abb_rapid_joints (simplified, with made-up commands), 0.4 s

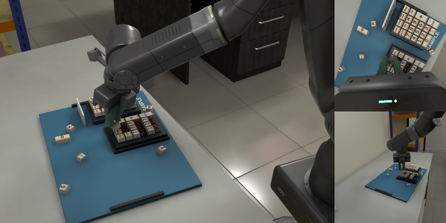R joints 20 36 82 -12 52 45, 552 -285 74, 13 -22 -97, -85 -53 1, 15. Torso joints 329. Base. Camera 697 492 685, -28 -75 -60, -94 35 -1
MoveAbsJ [19.9,35.6,81.5,-12.0,51.8,44.7], v10, fine, tool0;
g_MoveTo 15.1;
Set_torso [328.8];
Set_base [0.0,0.0,0.0];

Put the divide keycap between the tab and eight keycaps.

MoveAbsJ [18.5,35.1,83.3,-16.9,56.9,76.6], v80, fine, tool0;
g_MoveTo 11.8;
